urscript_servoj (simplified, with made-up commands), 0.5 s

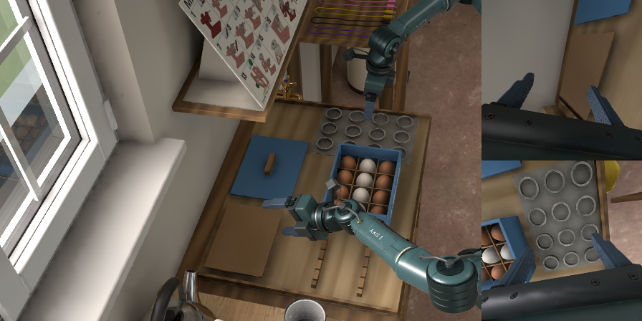R joints 114 64 -114 112 -88 80 -123, 446 -309 143, 14 -3 -99, -19 -98 1, 92. L joints 90 32 -107 88 23 -32 -7, 673 79 133, 83 -34 -45, -44 12 -89, 86. Torso joints 397. Base. Camera 513 1111 1428, 15 -68 -72, -99 -10 -11
right: servoj([1.9827, 1.1203, -1.9831, 1.9499, -1.5418, 1.3979, -2.1522])
right: rq_move(41)
left: servoj([1.5712, 0.5540, -1.8748, 1.5303, 0.4081, -0.5612, -0.1140])
left: rq_move(55)
set_torso([0.397])
set_base([0.000, 0.000, 0.0000])

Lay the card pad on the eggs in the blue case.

left: servoj([1.5457, 0.5537, -1.8551, 1.5309, 0.3916, -0.5962, -0.0823])
